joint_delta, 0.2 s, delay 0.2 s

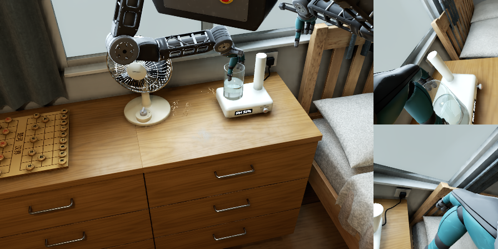R joints 19 54 -55 129 12 -74 66, 417 -184 349, 0 0 -100, 100 0 0, 96, tips 15 -12 123, 21 106 124, 4 106 125, -13 107 122. L joints -26 13 -44 116 -34 -60 45, 268 23 223, 0 0 -100, -99 12 0, 76, tips 15 -1 125, 21 -92 126, 4 -93 126, -13 -88 122. Torso joints 683. Base. Camera -973 -404 1078, 67 35 -66, 45 -89 -3

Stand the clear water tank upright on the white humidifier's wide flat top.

Rt500500500 L516488505485503494507484t501476499i499514500m500508499r501503500
